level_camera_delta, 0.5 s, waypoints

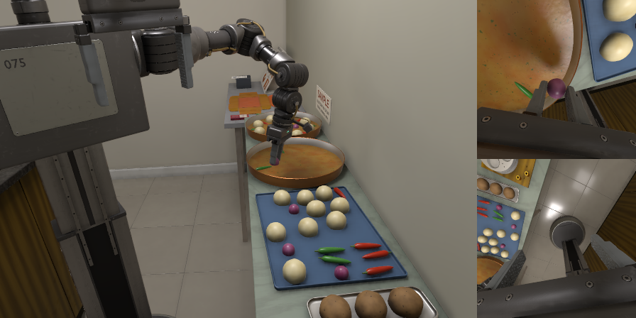R -130 92 435, 0 100 0, -81 0 -59, 110. L 97 486 1007, -20 98 -3, -48 -13 -87, 31. Base. Camera 578, -3 43 90, 100 6 0

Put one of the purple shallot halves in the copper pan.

R500500500 L524549601501500500499 B500500500
